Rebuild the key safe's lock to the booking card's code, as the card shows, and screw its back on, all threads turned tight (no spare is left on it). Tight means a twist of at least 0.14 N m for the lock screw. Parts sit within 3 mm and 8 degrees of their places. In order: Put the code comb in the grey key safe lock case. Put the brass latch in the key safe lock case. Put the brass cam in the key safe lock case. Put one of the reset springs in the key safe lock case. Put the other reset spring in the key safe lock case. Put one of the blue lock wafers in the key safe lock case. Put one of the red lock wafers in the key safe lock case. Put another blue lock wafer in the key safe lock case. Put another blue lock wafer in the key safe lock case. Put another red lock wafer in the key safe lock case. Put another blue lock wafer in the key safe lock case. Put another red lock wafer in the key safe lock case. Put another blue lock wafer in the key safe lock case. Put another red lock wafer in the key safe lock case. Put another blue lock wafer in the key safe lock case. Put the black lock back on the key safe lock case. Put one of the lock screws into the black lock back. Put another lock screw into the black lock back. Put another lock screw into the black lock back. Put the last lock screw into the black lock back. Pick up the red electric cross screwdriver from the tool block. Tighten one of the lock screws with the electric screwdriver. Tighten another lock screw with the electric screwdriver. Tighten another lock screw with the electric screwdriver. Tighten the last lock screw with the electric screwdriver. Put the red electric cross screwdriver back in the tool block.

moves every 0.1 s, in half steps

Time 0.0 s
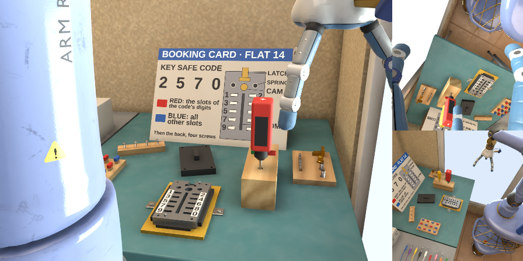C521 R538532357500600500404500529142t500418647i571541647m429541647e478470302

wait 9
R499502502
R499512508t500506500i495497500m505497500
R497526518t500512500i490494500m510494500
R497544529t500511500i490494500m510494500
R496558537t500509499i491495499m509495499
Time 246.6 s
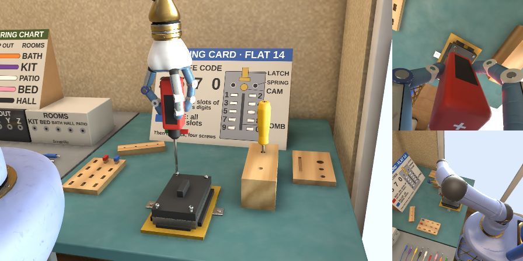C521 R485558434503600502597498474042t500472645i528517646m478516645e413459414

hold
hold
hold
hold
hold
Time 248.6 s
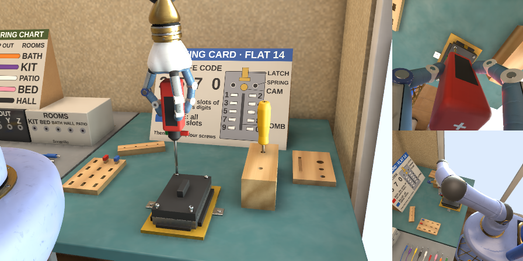C521 R485559434503600502597498474042t500472645i528517646m478516645e413460414

hold
R498506499
hold
R499504502
hold
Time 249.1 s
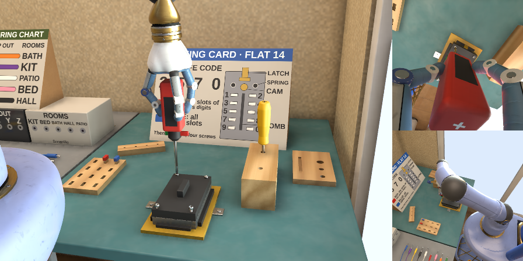C521 R485559435503600502597498474042t500472645i528517646m478516645e413460414

hold
hold
R498504499500502500500
hold
hold
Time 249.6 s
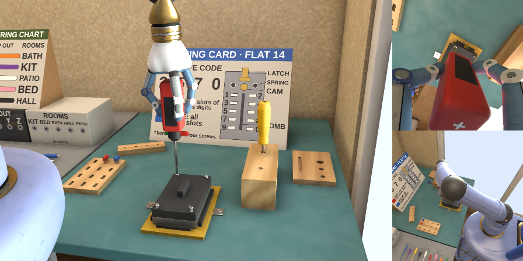C521 R485559434503600502596498473042t500472645i528517646m478516645e413460414

hold
hold
hold
R499502502
hold
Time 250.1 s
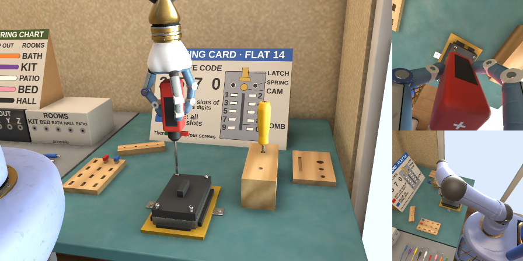C521 R485559434503600502596498474042t500472645i528516646m478516645e413460414

R500504500500502500500
R500498500500500500500
hold
hold
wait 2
R500498500500494500500i458481474m531478478
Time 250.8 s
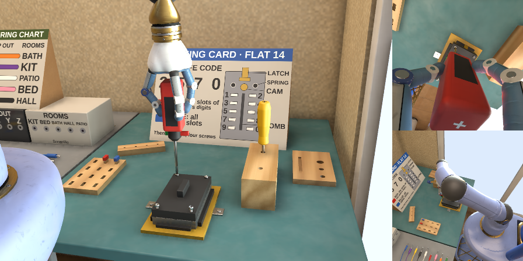C521 R485559435503600502597498474043t500472645i529516646m479516645e413460414

R500498500500484500500
R500498500500482500500
R500498500500482500500
R500496500
R502494501500496500500
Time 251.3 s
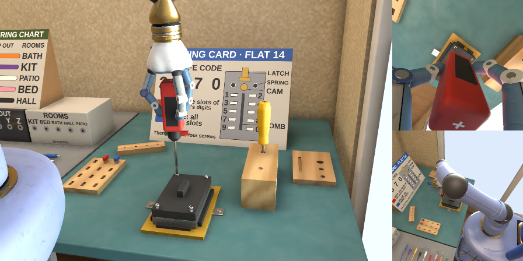C521 R485559435502600502599498488042t500471645i527517646m477515645e414458413

hold
hold
hold
R499488497
R499478497
R496472488m533481478
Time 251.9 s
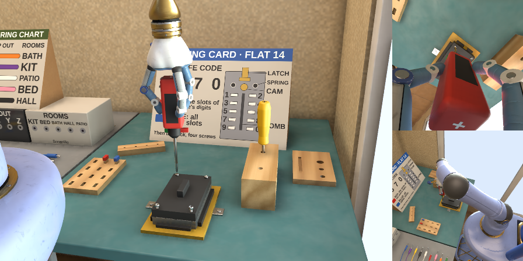C521 R485557435502600502599498488042t500471645i527517646m477515645e414457412

R493470475500502500500
R488470454500506500500i461479475
R484472433500510500500e479470466
R480480416500510500500
R479488409499510502500
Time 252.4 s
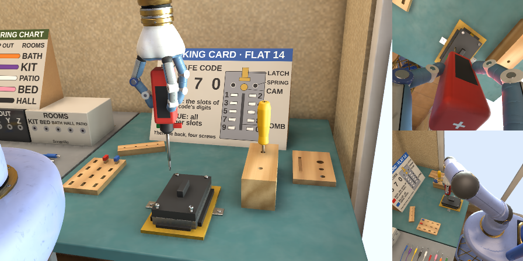C521 R481550421503600503598498482043t500472645i527517646m478515645e409449403

R479496409499512502500
R480504416497512501500
R482516437498508499500e495490485
R489522459498504499500e502498496
R496518479e506502502
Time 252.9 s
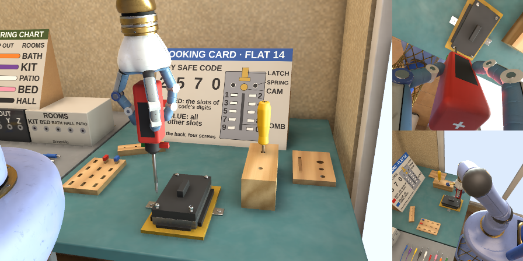C521 R477553402503600503597498475043t500472645i527517646m478515645e408443396

R499512493
hold
R500500500i460478474m533481478
hold
hold
